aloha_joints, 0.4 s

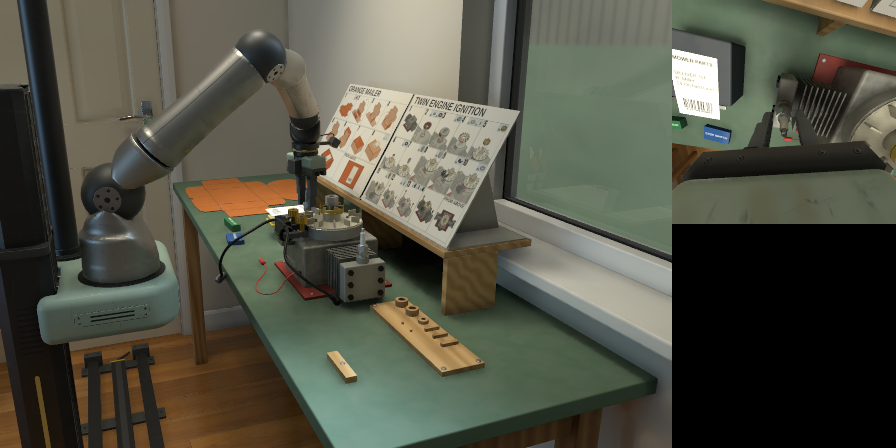R joints 13 46 60 99 -46 62 -135, 505 247 141, 0 0 -100, 31 -95 1, 33. Torso joints 490. Base. Camera 42 -1212 539, 33 90 -29, 94 -35 0
[0.228, 0.811, 1.053, 1.735, -0.799, 1.088, -2.354, 0.30, 0.490, 0.000, 0.000, 0.000]

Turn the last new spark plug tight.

[0.272, 0.881, 1.149, 1.730, -0.884, 1.148, -2.787, 0.30, 0.490, 0.000, 0.000, 0.000]
